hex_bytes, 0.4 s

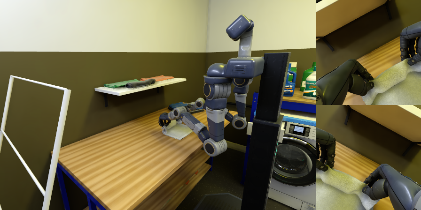R 135 488 1282, -41 91 5, -72 -35 60, 3, tips 16 34 125, 22 52 126, 3 52 127, -12 48 122, -28 49 110. L 42 489 1172, -10 91 39, 70 35 -63, 0, tips 16 -34 124, 21 -50 125, 4 -50 127, -12 -47 122, -28 -49 109. Base. Camera 1354, -1 28 96, 100 3 0

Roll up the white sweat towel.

82378579770A8197F7FFF8008008008008008008008008008008008008008008008168717A08F5803807FFF800800800800800800800800800800800800800800800800800800
